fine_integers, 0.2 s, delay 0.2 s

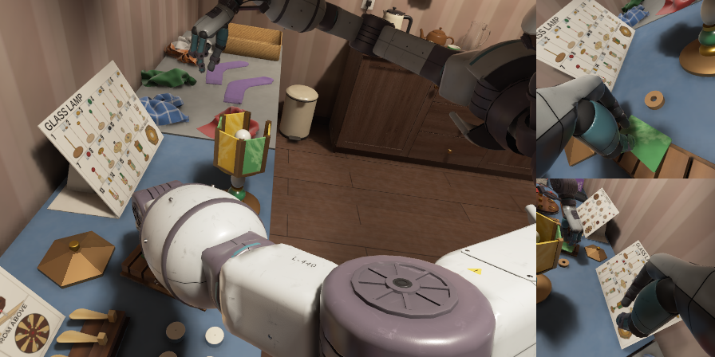R 801 -439 1070, 7 7 -100, 66 75 10, 3, tips 21 41 153, 24 75 155, 9 54 93. L 812 46 824, 0 1 -100, -58 82 1, 4, tips 21 -41 153, 24 -75 155, 9 -54 93. Base. Camera 618 588 1481, -4 -79 -61, -99 -6 14
80120,-43854,107023,10919,28997,1416,322,2087,4110,15300,2378,7545,15500,869,5400,9273,81180,4632,82431,-9515,29909,143,374,2113,-4065,15328,2365,-7543,15497,866,-5415,9270,0,0,0

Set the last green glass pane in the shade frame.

80101,-43834,106942,10921,29009,1405,372,2086,4090,15304,2347,7576,15506,869,5402,9285,83025,3623,82262,-2809,31267,236,356,2106,-4078,15327,2353,-7538,15497,865,-5403,9205,-12,10,3
